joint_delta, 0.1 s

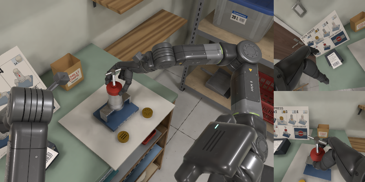R joints 144 69 -113 114 -94 53 -99, 556 -246 171, 20 56 -80, 94 -33 0, 53, tips 15 13 124, 24 81 125, 7 81 125, -9 40 60, -20 39 55. L joints 132 21 -76 72 79 -98 50, 601 91 298, 0 0 -100, -100 0 0, 96, tips 15 12 123, 21 -106 124, 4 -106 125, -13 -107 122, -28 -104 102. Torso joints 142. Base. Camera 199 253 858, 31 -58 -76, -87 -49 2

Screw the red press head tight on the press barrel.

R511444506573335656843485t501516498i499491499m500491498r500500498l500500498 L500501500501500500500500 B500500500
